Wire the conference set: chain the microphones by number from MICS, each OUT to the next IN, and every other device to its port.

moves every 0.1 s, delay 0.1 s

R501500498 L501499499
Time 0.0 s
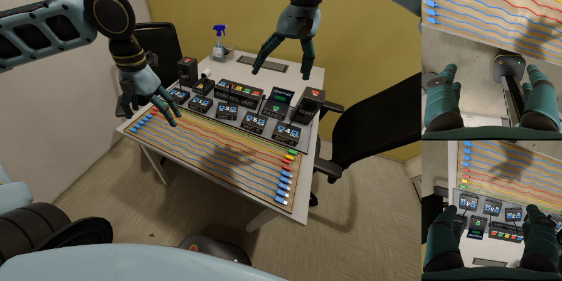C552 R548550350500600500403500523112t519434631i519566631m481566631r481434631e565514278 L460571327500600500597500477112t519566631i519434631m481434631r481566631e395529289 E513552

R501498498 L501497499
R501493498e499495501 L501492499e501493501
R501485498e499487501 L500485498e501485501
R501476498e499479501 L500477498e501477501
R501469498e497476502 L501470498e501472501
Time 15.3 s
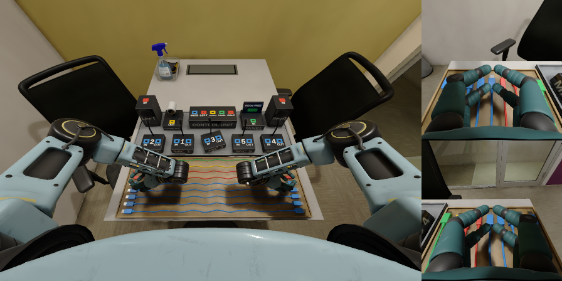C558 R582654297591542501501500400007t519488631i519511630m481511630r481489630e585576294 L422654297409542501501500600001t519510629i519493628m481493628r481508628e418576295 E500557

R500514500 L505514500
R500510500 L503510500
L502506500
hold
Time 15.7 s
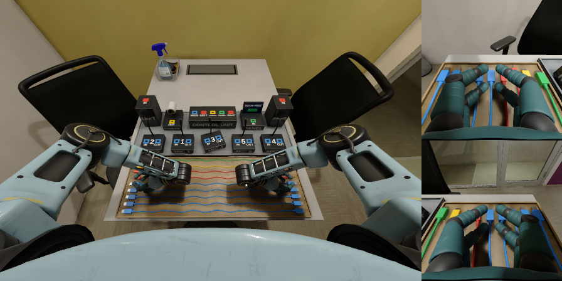C558 R582659297591542501501500400012t519486631i519514631m481514631r481486631e583579293 L423659298409542501501500600011t519514631i519487631m481487631r481513631e421580294 E500557

hold
R500500499
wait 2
R500500499 L500500499
R500501499 L500501499
R500502499 L500502499
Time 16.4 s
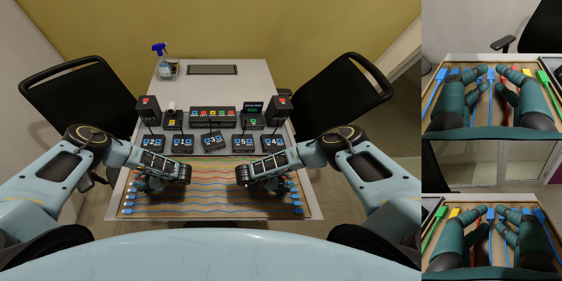C558 R582660297591542501501500400012t519486631i519514631m481514631r481486631e583580293 L424660298409542501501500600012t519514631i519486631m481486631r481514631e422580294 E500557

R500502499 L500502499
R500502499 L500502499
R500502499 L500502499
R500502499 L500502499
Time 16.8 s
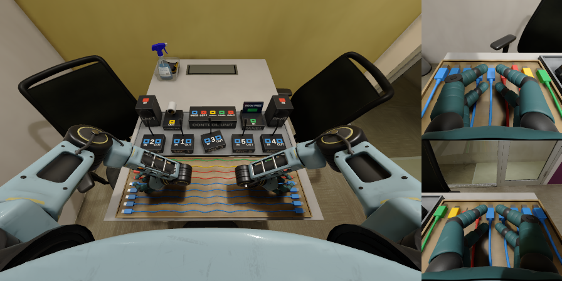C558 R582661297591542501501500400012t519486631i519514631m481514631r481486631e582580293 L424661298409542501501500600012t519514631i519486631m481486631r481514631e422581294 E500557

R500502499 L500503499
R500502500 L500503499500499500500
R500502500 L500503499
R500503499 L500502499
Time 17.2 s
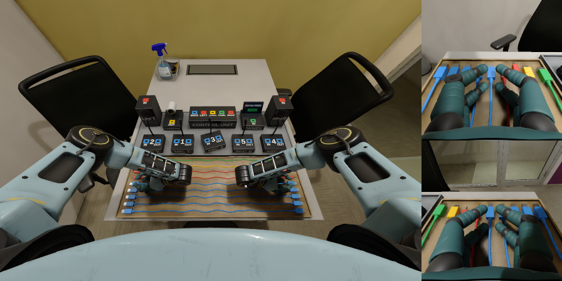C558 R582662297591542501501500400012t519486631i519514631m481514631r481486631e582581293 L424662298409542500500500600012t519514631i519486631m481486631r481514631e423582294 E500557

R500503499 L500502499
R500503499500499500500 L500502499
L500503499
R500502499
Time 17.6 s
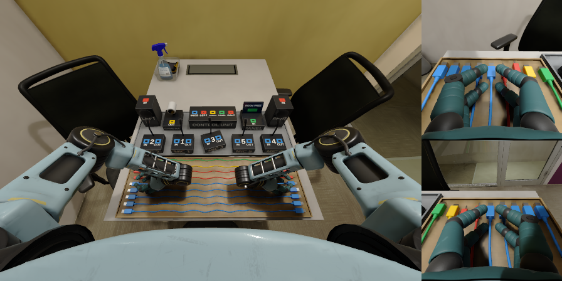C558 R582663297591542502502500400012t519486631i519514631m481514631r481486631e581581293 L424662298409542500500500600012t519514631i519486631m481486631r481514631e423582294 E500557

R500503499 L500503499
R500499499 L500500499
Rm500501500
hold
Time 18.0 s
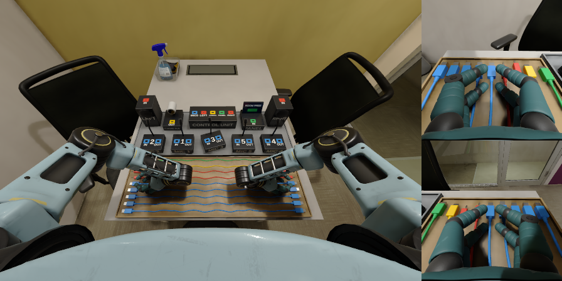C558 R582663297591542502502500400012t519486631i519514631m481514631r481486631e581582293 L424663298409542500500500600012t519514631i519486631m481486631r481514631e423583294 E500557

hold
hold
hold
Rt500504499i500495499m500496499r500505499 L499499499t500497499i500505498m500505498r500495498
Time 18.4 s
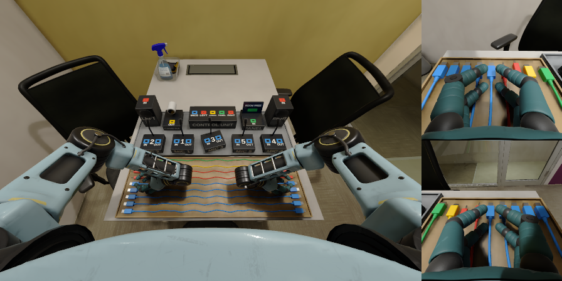C558 R582662297591542502502500400012t519486631i519514631m481514631r481486631e581581293 L424663298409542500500500600012t519514631i519486631m481486631r481514631e423582294 E500557

R501500499500501500500t500512495i500482492m500483493r500518492 L498499499t500488495i500519492m500519492r500481492
R503500499t500506498i500491497m500491497r500509497 L496499499t500479489i500531481m500532481r500468481
R504500499t500497502i500504502m500503502r500496502 L495500499t500478487i500533477m500533477r500467477
R505499499t500495502m500505502r500495502 L495500499t500506503i500491504m500495502r500505502
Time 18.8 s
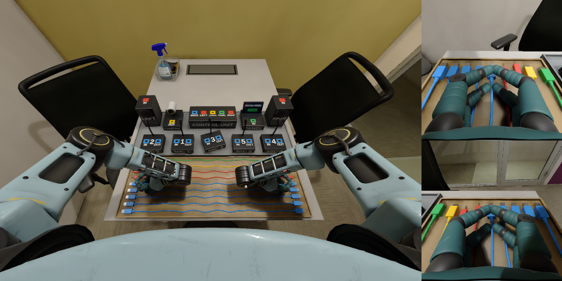C558 R582663297591542501501500400000t519492629i519506628m481509629r481492629e582581292 L423662298409542500500500600000t519507628i519496627m481492629r481508629e423582294 E500557

R505499499m500505502r500494502 L495500499m500494503r500506503
R505499499m500502501r500497501 L495499500t500505503m500493503r500507503
R505500499m500501501r500499500 L495499500i500495502m500495502
R504500500r500501500 L495499499m500498501r500503501
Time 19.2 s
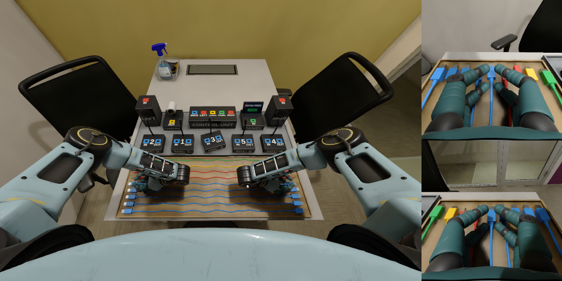C558 R584662297591542501501500400008t519488631i519512631m481513631r481487631e583581292 L422662298409542500500500600007t519512631i519489631m481487631r481513631e421582293 E500557

R503500500 L496500499m500501500r500499500
hold
Lm500501499r500498499
Lm500501499
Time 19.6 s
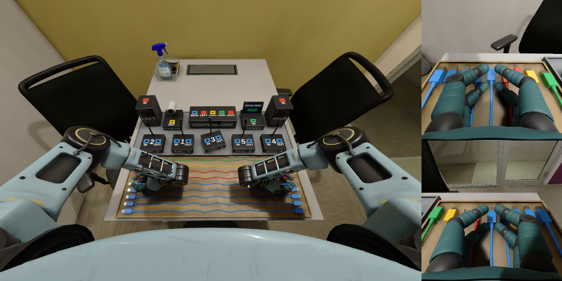C558 R585663297591542501501500400008t519488631i519512631m481513632r481487631e583580292 L420662298409542500500500600008t519512631i519488631m481487632r481513632e421581293 E500557

R501500499 Lm500501499
hold
Rm500500499 Lm500501500
Lm500501500
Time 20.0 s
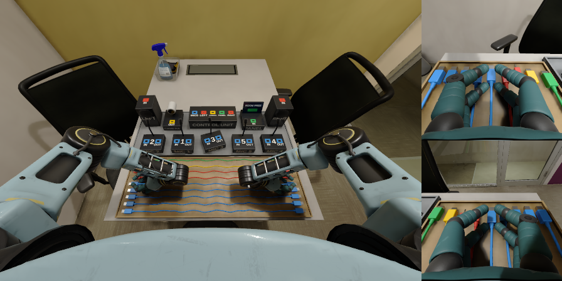C558 R585662297591542501501500400008t519488631i519512631m481513632r481488631e584580292 L420663298409542500500500600008t519512631i519488631m481487631r481512631e421581293 E500557

Rt500503499i500494498m500493498r500506498 Lt500497499i500505498m500505498r500495498
Rt500513494i500479490m500479490r500521490 Lt500488494i500519491m500518491r500481491
Rt500523487i500465476m500464477r500536476 Lt500479488i500532480m500530481r500469481
Rt500526483i500463469m500460467r500541467 Lt500478486i500532476m500534475r500466475
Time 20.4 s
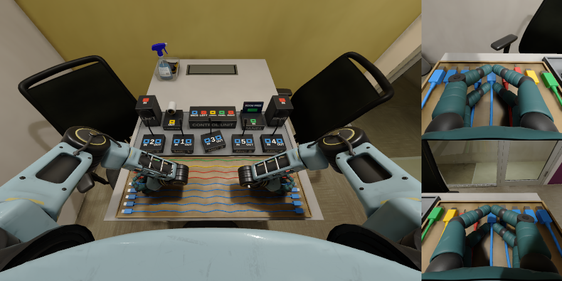C558 R585663297591542501501500400000t519493629i519504628m481509630r481491630e584580292 L420663298409542500500500600000t519507629i519495628m481491629r481508630e421581293 E500557

Rt500521487i500469475m500463472r500537472 Lt500481489i500528479m500533477r500467477
Rt500519489i500471478m500465475r500535475
Rt500518490i500473480m500467477r500533477 L500499499500500499500t500481489
Rt500517490i500474481m500468478r500532478 Li500528480
Rt500516491i500475482m500469479r500531479 Lm500532478r500468477
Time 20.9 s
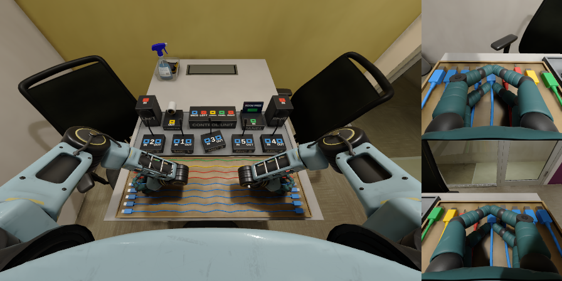C558 R585663297591542501501500400000t519494628i519503628m481509630r481491630e584580292 L420663298409542500500500600000t519506628i519496628m481491629r481508629e420581293 E500557

Ri500476483m500470480r500530480 Lt500482489
Rt500516492m500470481 Lt500498499i500509496m500514494r500486493
Ri500476484 Lt500515503i500483503m500518489r500484489
Rr500530481
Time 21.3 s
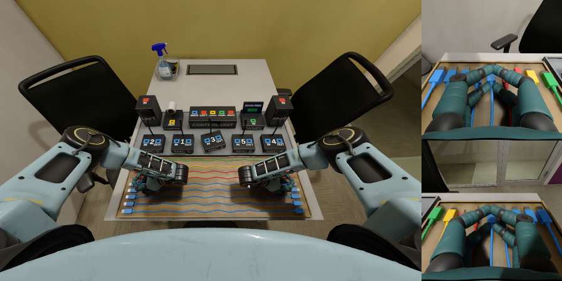C558 R585663297591542501501500400000t519493628i519503628m481509630r481491630e584580292 L420662298410543500500500600000t519506628i519496628m481491629r481508630e420581293 E500557

Rt500515492i500477485m500471482r500529482
Rt500514493i500478486m500473483r500527483 Lm500517490r500483490
Rt500496503i500507503m500502501r500498501 Lm500516490
Lr500483490
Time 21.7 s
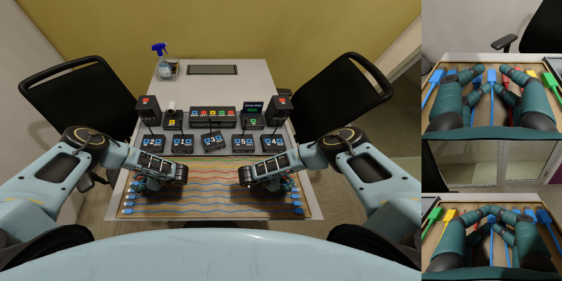C558 R585663297591542501501500400000t519493628i519503628m481509630r481491630e584580292 L420662298410543500500500600024t519520631i519480631m481492629r481509629e420581293 E500557

Rm500503502r500498501
Rr500499501
hold
hold
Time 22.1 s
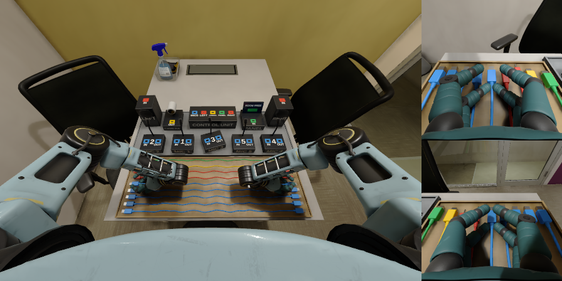C558 R585663297591542501501500400003t519490631i519510631m481511631r481489631e584580292 L420662298410543500500500600025t519521631i519479631m481492628r481509628e420581293 E500557

Rt500489500i500511500m500484491r500515491
Rr500516491
hold
R500499499m500487493r500514493
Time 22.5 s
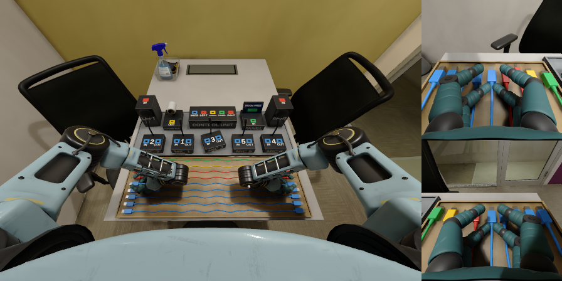C558 R585663297591542501501500400022t519480631i519518631m481509630r481491630e584580292 L420662298410543500500500600025t519521631i519479631m481492628r481509628e420581293 E500557

hold
Rr500513493
hold
hold
hold
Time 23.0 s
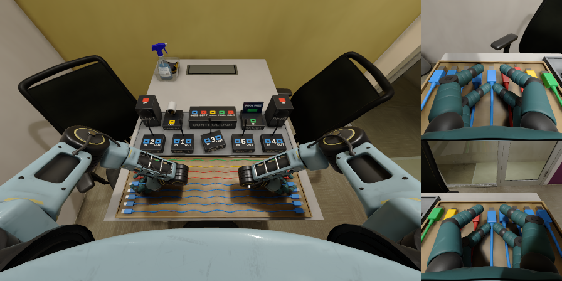C558 R585662297591542501501500400026t519479631i519521631m481509630r481491630e584580292 L420662298410543500500500600025t519521631i519479631m481492628r481509628e420581293 E500557

R499493499501502502500 L500494499500499499500
R499485500501504504500 L500486500501497497500
R497473501501507507500 L501475500501494493500
R495461502501511511500 L503464501501490490500
R492448504502515515500 L504452501502485486500
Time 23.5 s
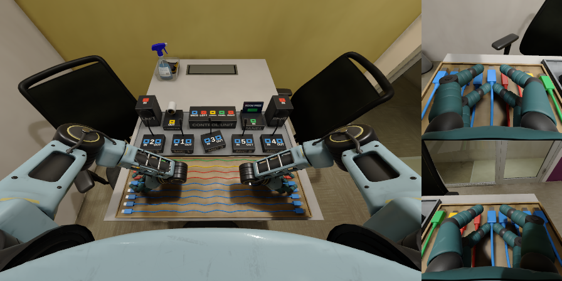C558 R585659297589546498498501400026t519479631i519521631m481509630r481491630e587577292 L420659298411546498497499600025t519521631i519479631m481492628r481509628e417578294 E500557

R489439506502519518500 L506442502503482483500
R485434509504521520500e535452489 L507436504505479480500e457450488
R481434513505522521500e528450489 L509433506506478479500e459447484
R477436517507523521500e520449491 L511433509507477478500e466447482
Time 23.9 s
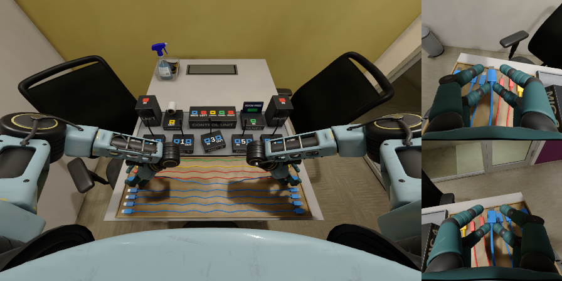C558 R581641299577562484479501402026t519479631i519521631m481509630r481491630e599563290 L423642298423562484479499598025t519521631i519479631m481492628r481509628e404565291 E500557

R472439521508524521500e510467495 L513434512508477478500e470451479
R468443526509524521500e509467493 L515436516510476479500e475461477
R465448530511524521500 L517439521511476480500e480470479
R462454535513524520500 L519445528513476480500e486478483
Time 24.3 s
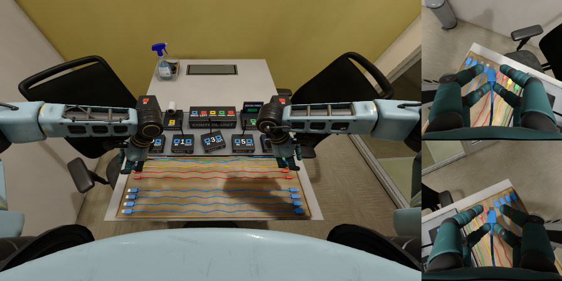C558 R572622305554580473454501411026t519479631i519521631m481509630r481491630e605550287 L427621302446580474454498589025t519521631i519479631m481492628r481509628e393549285 E500557

R458460538514524519500 L521451534514476481500
R456467540515524518500 L523462541516476482500
R454472542516524517500 L526472546517477483500
R453478544517523516500 L529485549518477484500
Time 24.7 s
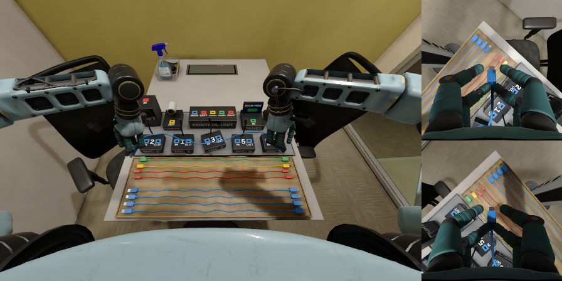C558 R559608318528593475432501427026t519479631i519521631m481509630r481491630e604543287 L434605313472593477432498573025t519521631i519479631m481492628r481509628e389542280 E500557

R452483545518523514500 L531497549519477486500
R452488546519523513500 L531512546520477487500
R451492547520523512500 L531524542521478489500
R451496547521522511500 L528537535521478490500
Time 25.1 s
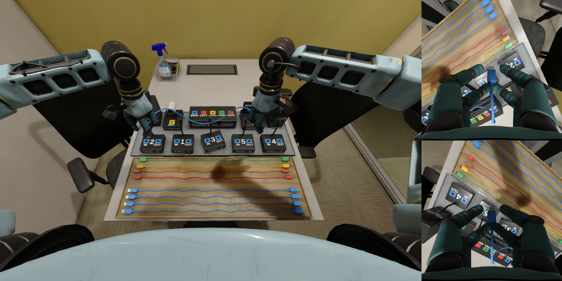C558 R543602333508599489415501448026t519479631i519521631m481509630r481491630e599542291 L445603329492599492415498552025t519521631i519479631m481492628r481509628e392543283 E500557

R450500546521522509500 L525547529521479491500
R450506545522522508500 L521555521522479493500
R450512543522522507500 L517559514522479494500
R453519537522521505500 L513559507521480495500
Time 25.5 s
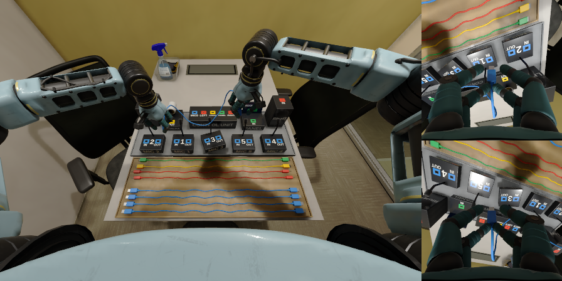C558 R526601349497599511404501471026t519479631i519521631m481509630r481491630e589542297 L453617340501599514404497529025t519521631i519479631m481492628r481509628e394548285 E500557

R458524530521520504500 L511555502519482496500
R467527522518517503500 L508546499516486497500e506522503
R477527516515513502500 L507536497513489498500
R486522510511509501500 L504525498509493499500
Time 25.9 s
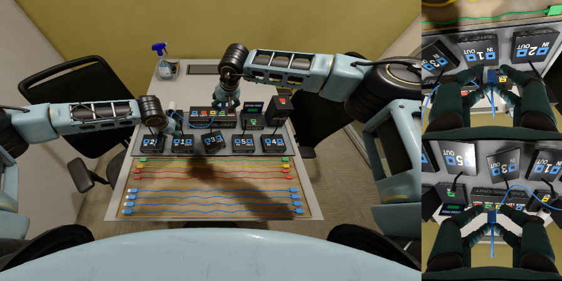C558 R513608360498594533400500494026t519479631i519521631m481509630r481491630e578545301 L457634343500594534400497507025t519521631i519479631m481492628r481509628e396557286 E500557

R493516506 L503516499
R498510502504503500500 L501508500503498500500
R500506501502501500500 L501504500
hold
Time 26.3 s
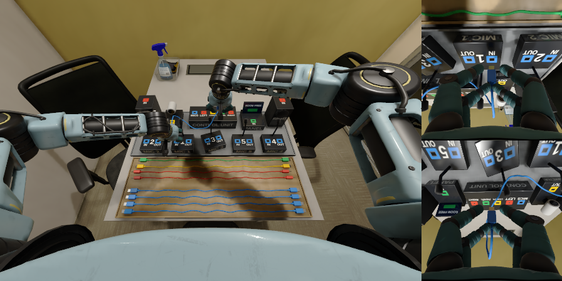C558 R509614364501591542400500502026t519479631i519521631m481509630r481491630e573548303 L458641344498591541400498501025t519521631i519479631m481492628r481509628e397560287 E500557

hold
hold
hold
hold
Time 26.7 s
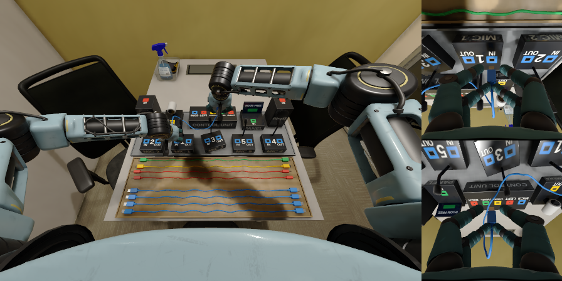C558 R509615364501591542400500502026t519479631i519521631m481509630r481491630e573548303 L458642344498591542400498500025t519521631i519479631m481492628r481509628e397561287 E500557

hold
L499506497505500500500
L499512495509499500500
L499515495
R500499499 L500513496505500500500
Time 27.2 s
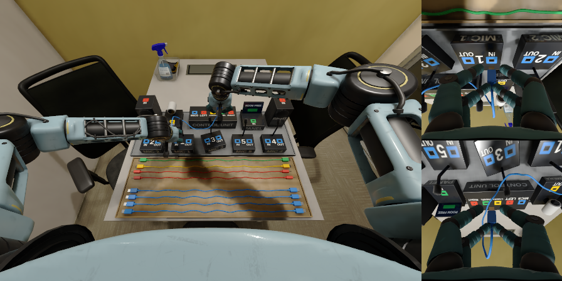C558 R509615364501591542400500502026t519479631i519521631m481509630r481491630e573548303 L457643343498589546400497500025t519521631i519479631m481492628r481509628e397562286 E500557

L501510499
L501508501
L501506503
L500505504
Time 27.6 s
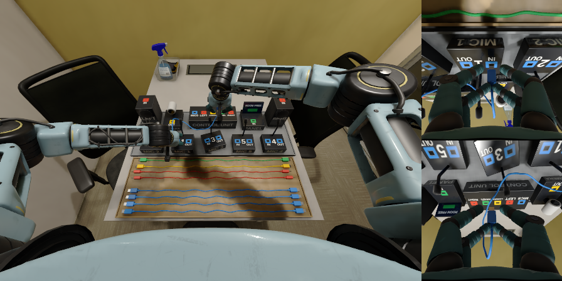C558 R509615364501591542400500502026t519479631i519521631m481509630r481491630e573548303 L457647343498587549400498500025t519521631i519479631m481492628r481509628e397565286 E500557

L500505504
L500505504
L500504502
L501504499
